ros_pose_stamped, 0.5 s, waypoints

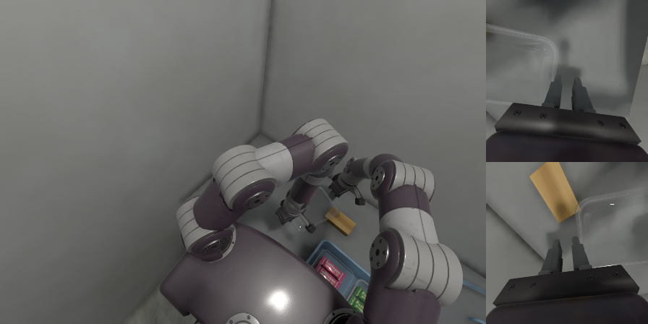R 533 -66 133, 2 -2 -100, -87 49 -2, 23. L 315 54 128, -1 0 -100, -87 49 1, 23. Base. Camera 3 44 937, 45 33 -83, 58 -81 0
right_pose: {position: {x: 0.5326, y: -0.0658, z: 0.1331}, orientation: {x: -0.506, y: 0.862, z: -0.011, w: 0.003}}
right_gripper: {position: 0.0226}
left_pose: {position: {x: 0.3153, y: 0.0545, z: 0.1275}, orientation: {x: 0.507, y: -0.862, z: -0.003, w: 0.002}}
left_gripper: {position: 0.0231}
base: {forward: 0.0000, left: 0.0000, turn_left: 0.000}

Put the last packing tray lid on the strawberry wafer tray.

right_pose: {position: {x: 0.5270, y: -0.0667, z: 0.1324}, orientation: {x: -0.502, y: 0.865, z: -0.005, w: 0.000}}
right_gripper: {position: 0.0239}
left_pose: {position: {x: 0.3202, y: 0.0500, z: 0.1298}, orientation: {x: 0.504, y: -0.863, z: 0.005, w: -0.002}}
left_gripper: {position: 0.0244}
base: {forward: -0.0819, left: -0.1202, turn_left: 0.130}
